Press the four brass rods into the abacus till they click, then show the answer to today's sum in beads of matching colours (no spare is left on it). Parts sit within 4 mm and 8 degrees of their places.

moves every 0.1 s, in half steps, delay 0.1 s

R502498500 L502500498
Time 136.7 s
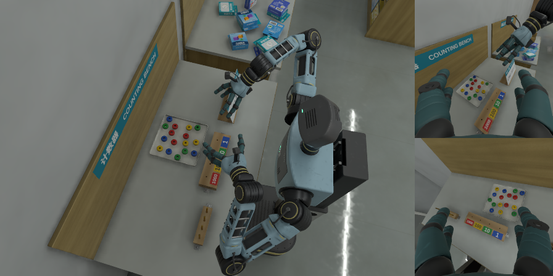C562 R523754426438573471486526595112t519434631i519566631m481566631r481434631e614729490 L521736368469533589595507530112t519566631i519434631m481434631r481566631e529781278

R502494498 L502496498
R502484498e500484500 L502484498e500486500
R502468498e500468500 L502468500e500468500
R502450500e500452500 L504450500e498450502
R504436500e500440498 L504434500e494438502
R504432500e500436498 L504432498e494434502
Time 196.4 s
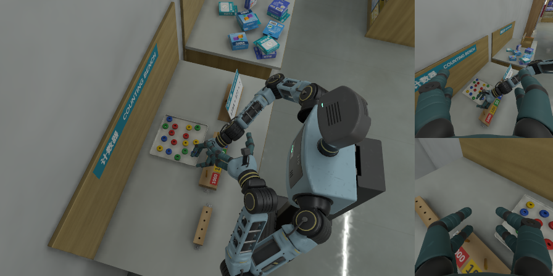C562 R499809385431563464455501589040t519472631i519528631m481530631r481472632e589769460 L523706354469533589595507530112t519566631i519434631m481434631r481566631e531751263

R420536595502532496500
R422542593502534496500e473506482
R422546593502534498500
R424550591502532498500
R426556591502532498500
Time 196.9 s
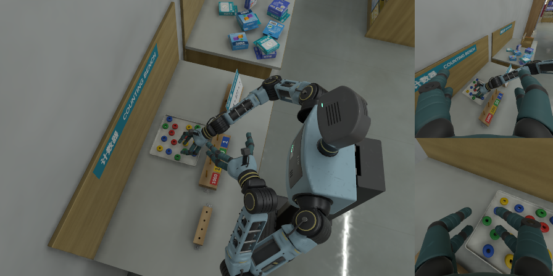C562 R480818407426565482477501597040t519472631i519528631m481528631r481472632e585769458 L523706354469533589595507530112t519566631i519434631m481434631r481566631e531751263

R429560585502528498500
R437566576502526498500
R450564561502520498500
R465560544502514498500
R480552525
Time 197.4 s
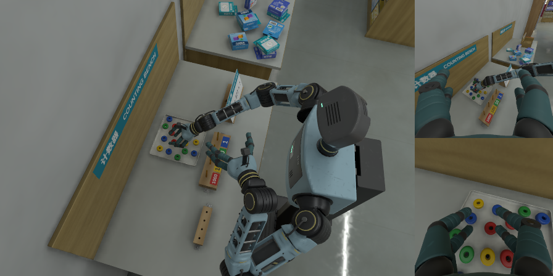C562 R467829422425566495494501600040t519472631i519528631m481528631r481472632e578772451 L523706354469533589595507530112t519566631i519434631m481434631r481566631e531751263

R493542513502506500500e480506475
R498526504e487504485
hold
R502504500
hold
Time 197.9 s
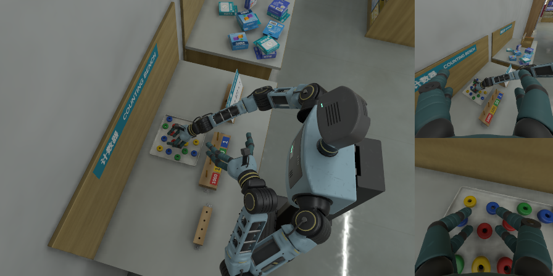C562 R464837426426567499498500600040t519472631i519528631m481528631r481472632e574773446 L523706353469533589595507530112t519566631i519434631m481434631r481566631e531751263

hold
R502514500
R502528500
R502528500
hold
hold
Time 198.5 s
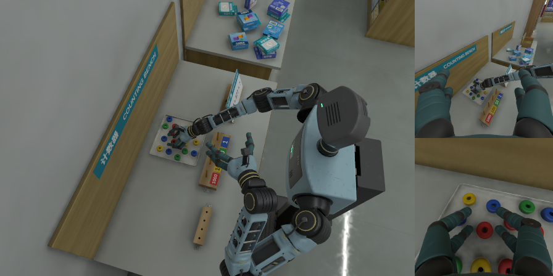C562 R464841426426567499498500600040t519472631i519528631m481528631r481472632e574774444 L523706353469533589595507530112t519566631i519434631m481434631r481566631e531751264

hold
hold
R502502502t500512500i500488500m500488500r500512500
hold
Rt500508500i500492500m500488500
Rm500499500r500503499
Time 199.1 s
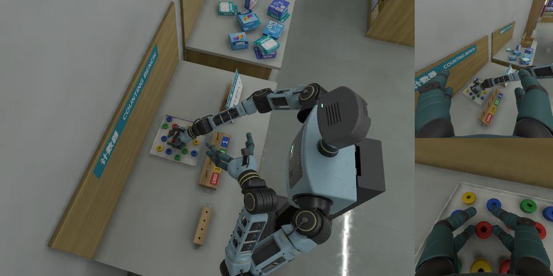C562 R464841425425567498498501600021t519482631i519519632m481522632r481477632e574774444 L523706353469533589595507530112t519566631i519434631m481434631r481566631e531751264

R502504502t500502499i500496498m500494498r500508497
R502502502t500506497i500491496m500489496r500513495
R502488502t500506497i500490496m500488496r500515495
R504470500
R511444489r500513496
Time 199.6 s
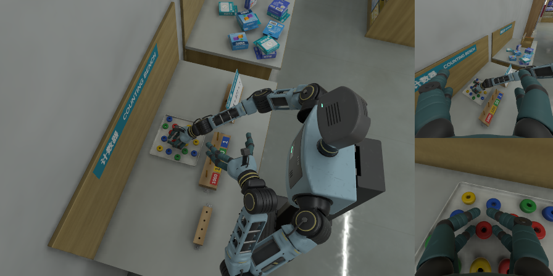C562 R464841426426567499499500600007t519488629i519510628m481521631r481479631e574774444 L523706353469533589595507530112t519566631i519434631m481434631r481566631e531751264

R524428474t500501500m500488496
R541420455e530494534
R554420440
R563422428
R571430419
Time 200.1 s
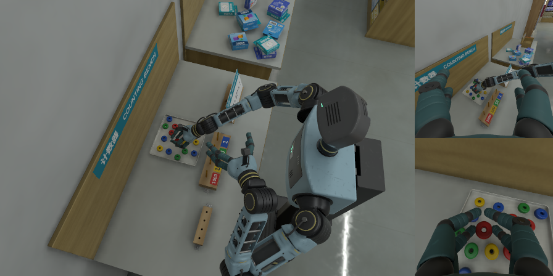C562 R471827419426567499499500600003t519489628i519508627m481521631r481479631e579773450 L523706354470533589595507530112t519566631i519434631m481434631r481566631e531751264

R575434415
R576440413e522510499
R578444411e516512493
R578448409
R580454407
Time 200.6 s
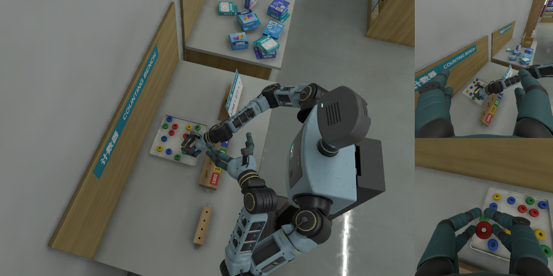C562 R485814402425567499499500600003t519489628i519508627m481521631r481479631e585775452 L523706353470533589595507530112t519566631i519434631m481434631r481566631e531751263

R580460407
R580468407e506526464
R576476411
R567490423
R554504438
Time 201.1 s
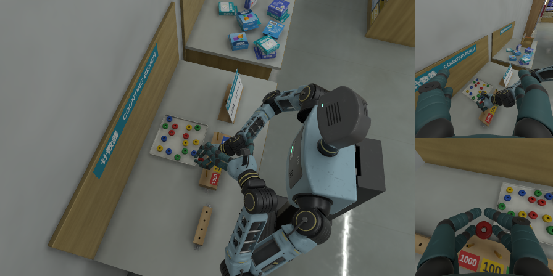C562 R501807383425567499498500600003t519489628i519508627m481521631r481479631e587780446 L523706353470533589595507530112t519566631i519434631m481434631r481566631e531751263

R537518459
R523524476
R511522489
R506512498
R502504502500498500500
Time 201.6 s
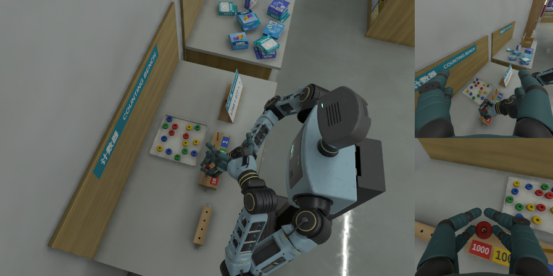C562 R507811376425567499499500600003t519489628i519508627m481521631r481479631e589784440 L523706353469533589595507530112t519566631i519434631m481434631r481566631e531751263

hold
hold
hold
R500504500
R500512500
R500522500
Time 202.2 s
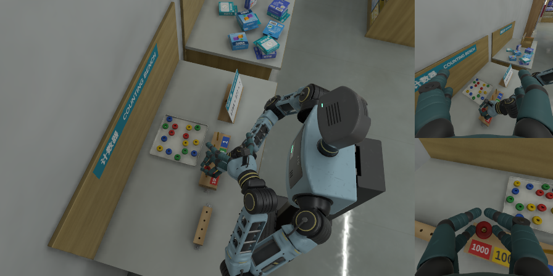C562 R507811376426567498498500600003t519489628i519508627m481521631r481479631e590784441 L523706353469533589595507530112t519566631i519434631m481434631r481566631e531751263

R502532500e502500500
R502550500e504502500
R502568500
R502584500e527516480
R502590500e532520474
